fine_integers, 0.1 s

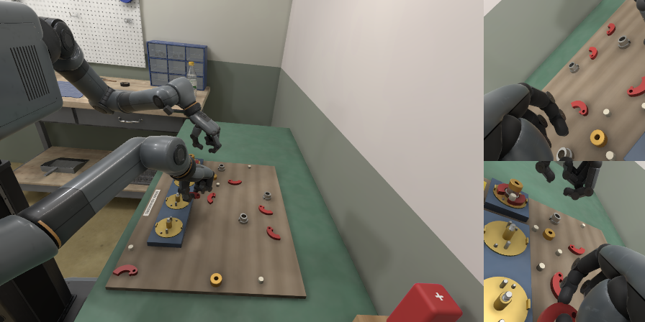R 490 22 72, 2 2 -100, 56 83 3, 3, tips 17 31 108, 25 56 109, 6 45 64, -14 43 56. L 501 233 108, 0 0 -100, -96 29 0, 12, tips 17 -26 107, 26 -66 109, 6 -44 74, -13 -41 66. Base. Camera 558 -513 512, 8 86 -51, 99 -4 10
48984,2153,7204,9192,29903,368,335,1730,3084,10754,2477,5640,10942,560,4499,6357,-1353,4254,5648,50075,23254,10783,18690,-25216,11,1201,1737,-2629,10731,2571,-6607,10865,560,-4352,7438,-1315,-4064,6634,0,0,0

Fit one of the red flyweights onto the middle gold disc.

44302,5492,7091,6448,30755,439,0,1826,3536,10608,2481,5158,10692,560,4505,6354,-1342,4259,5639,50089,23266,10770,18692,-25217,12,1231,1702,-2588,10758,2600,-6555,10862,560,-4364,7424,-1327,-4035,6583,-1,0,-1
